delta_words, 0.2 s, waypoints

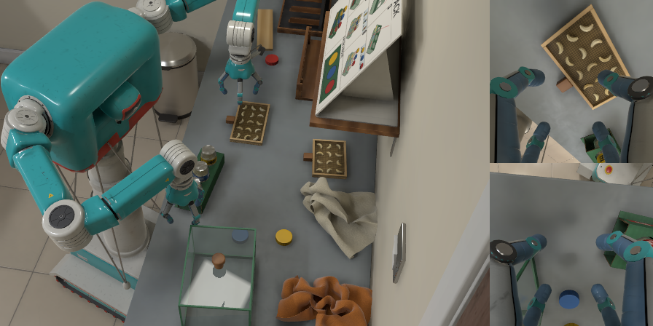R -155 1323 950, -1 100 1, 77 0 64, 71, tips 0 -42 123, 42 0 123, 0 42 123, -43 0 123. L -11 1297 1378, -1 100 -1, 100 1 -1, 75, tips 0 44 123, 45 0 123, 0 -44 123, -44 0 123. Base. Camera 1419, 0 76 64, 100 0 0

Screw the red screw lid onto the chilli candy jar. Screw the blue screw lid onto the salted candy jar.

R right 47 down 10 near 1 ccw 3 close 1t500499500i500500500m500500500r500500499 L right 21 down 3 away 56 ccw 11 open 1t500500500i500500500m500499500r499500500 B500500499
